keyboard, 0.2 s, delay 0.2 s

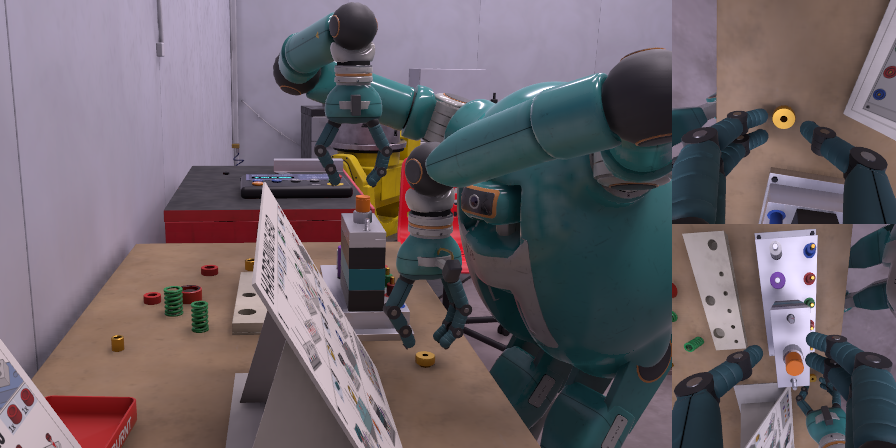R 31 179 1125, 2 100 2, 100 -2 7, 42, tips 0 -30 145, 12 30 147, -12 29 147. L 131 369 914, 1 100 0, -97 1 -23, 31, tips 0 25 145, 12 -24 146, -12 -23 146. Base. Camera 414, 0 22 97, 100 -1 0

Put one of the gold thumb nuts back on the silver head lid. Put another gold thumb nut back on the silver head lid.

R> a17 f21 w39 e2 x26 thumb 0 2 0 index 0 -2 0 middle 0 -2 0
